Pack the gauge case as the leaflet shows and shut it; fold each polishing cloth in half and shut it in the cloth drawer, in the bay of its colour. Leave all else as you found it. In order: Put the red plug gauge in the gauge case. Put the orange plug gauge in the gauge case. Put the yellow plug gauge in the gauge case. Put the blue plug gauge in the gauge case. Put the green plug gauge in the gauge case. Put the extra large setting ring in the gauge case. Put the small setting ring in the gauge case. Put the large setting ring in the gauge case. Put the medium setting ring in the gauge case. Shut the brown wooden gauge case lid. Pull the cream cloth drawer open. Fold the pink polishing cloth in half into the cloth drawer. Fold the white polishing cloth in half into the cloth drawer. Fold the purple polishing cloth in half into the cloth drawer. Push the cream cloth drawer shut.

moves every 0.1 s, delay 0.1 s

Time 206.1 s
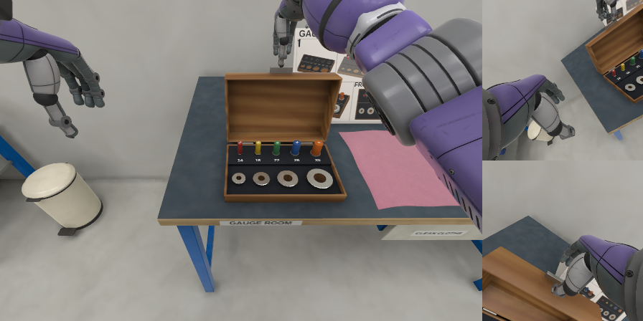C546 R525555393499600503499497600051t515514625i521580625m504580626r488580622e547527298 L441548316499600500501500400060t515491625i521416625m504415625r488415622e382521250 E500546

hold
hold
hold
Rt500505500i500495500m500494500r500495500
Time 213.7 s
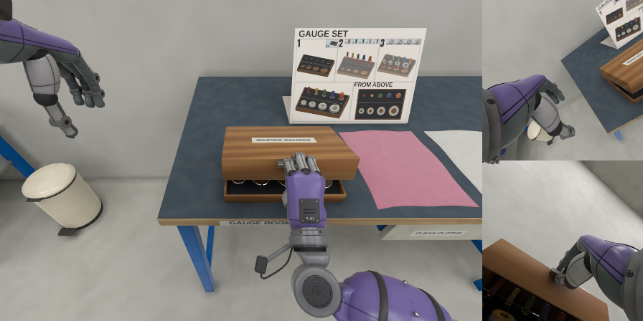C546 R526586323500523597500403523004t514533624i520552625m505552624r488552621e595593239 L441548316499600500501500400060t515491625i521416625m504415625r488415622e382522250 E500546

R500513495507501501500
R500513496506500500500
R500511497506500500500
R500510497506500500500
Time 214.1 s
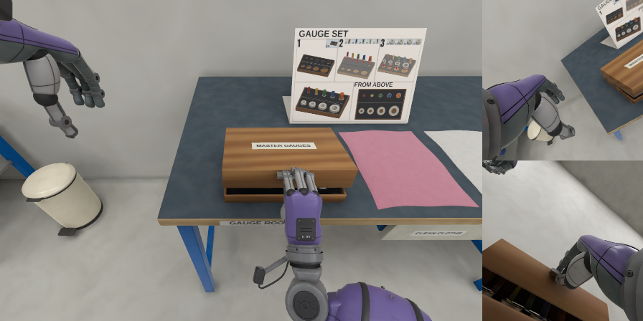C546 R526591321500513599500401513004t514533624i520552625m505552624r488552621e593595238 L441548316499600500501500400060t515491625i521416625m504415625r488415622e382522250 E500546

R500508498505500500500t503511497m500498500
R500507499504500500500
R499506499503500500500
R499505499503501500500
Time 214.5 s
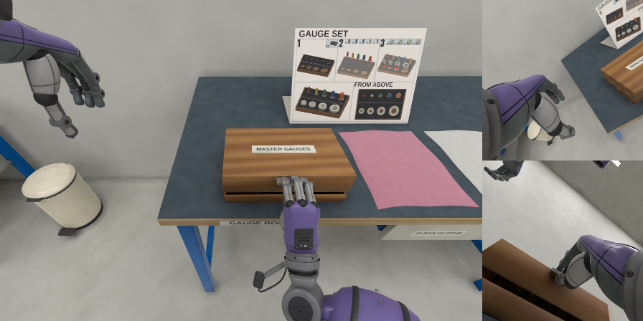C546 R526595319499505600500400505004t514533624i520552625m505552625r488552621e591596238 L441548316499600500501500400060t515491625i521416625m504415625r488415622e382522250 E500546

R499504499
R499504499502500501500
R500503499
R500501500501500500500
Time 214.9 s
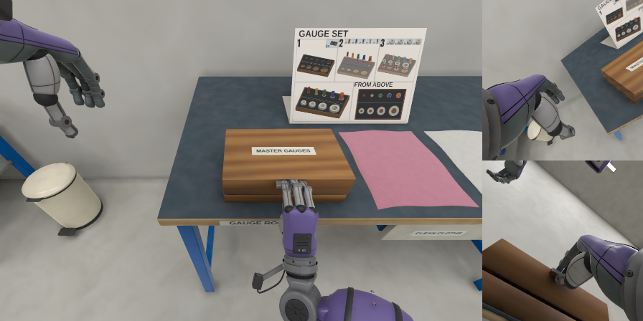C546 R526597319500501600500400501004t514533624i520552625m505552625r488552622e589597238 L441548316499600500501500400060t515491625i521416625m504415625r488415622e382522250 E500546

hold
hold
R500500500
R500501500
R500502500
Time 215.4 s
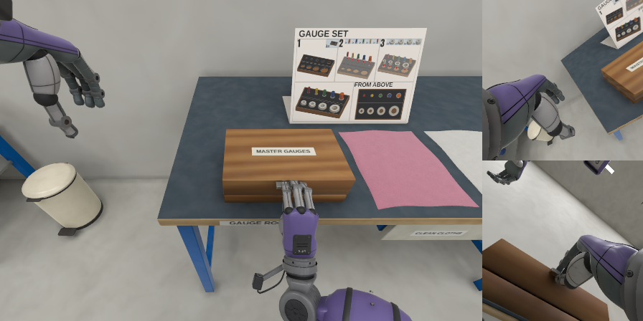C546 R526598319500500600500400500004t515533624i520552625m505552625r488552622e589597238 L441548316499600500501500400060t515491625i521416625m504415625r488415622e382522250 E500546

R499503500t504511497i500497499m500497498
R500503500
R500503500
R500503500500500500500
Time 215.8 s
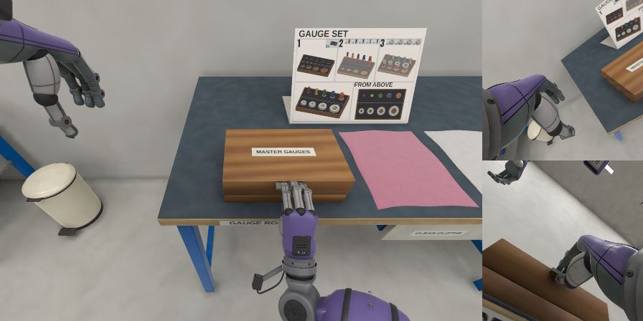C546 R526598319500500600500400500004t515534624i521553625m505553625r488553622e589597238 L441548316499600500501500400060t515491625i521416625m504415625r488415622e382522250 E500546

R500500500
hold
hold
hold
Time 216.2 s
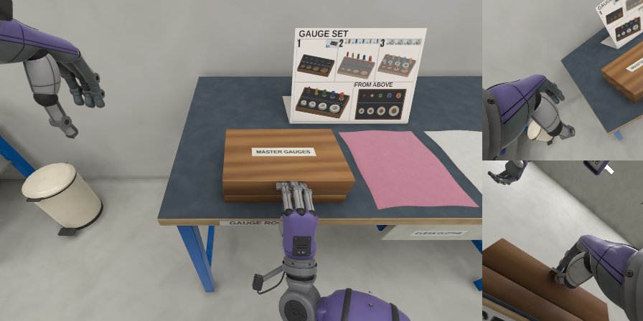C546 R526598318500500600500400500006t515533625i521553626m504554625r487553622e589597238 L441548316499600500501500400060t515491625i521416625m504415625r488415622e382522250 E500546

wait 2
Rt501506499i500497499m500497499r500498499
Rt500501500i500499500m500499500r500499500
Rt500499500i500501500m500501500r500501500
Rt500499500i500502500m500502500r500502500
R500500501t500498500i500503500m500503500r500503500
Rt500498500i500503500m500503500r500503500
Rt500493500i500510500m500509500r500508500
Rt500489500i500514500m500513500r500513500
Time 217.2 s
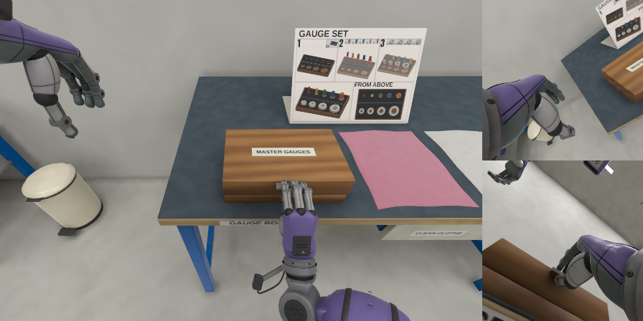C546 R526598319500500600500400500011t515531625i521557625m504557625r487557622e589597238 L441548316499600500501500400060t515491625i521416625m504415625r488415622e382522250 E500546

Rt500488500i500516500m500514500r500517500
Rt500493500m500511500
hold
hold
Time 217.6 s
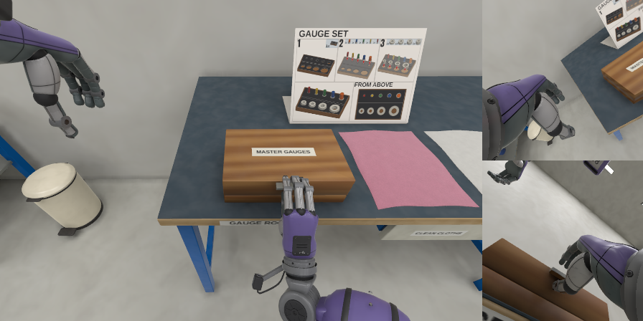C546 R526598319500500600500400500039t515519625i521574625m504573625r487574622e589597238 L441548316499600500501500400060t515491625i521416625m504415625r488415622e382522250 E500546

hold
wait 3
R500500498
R500500495
R500500489
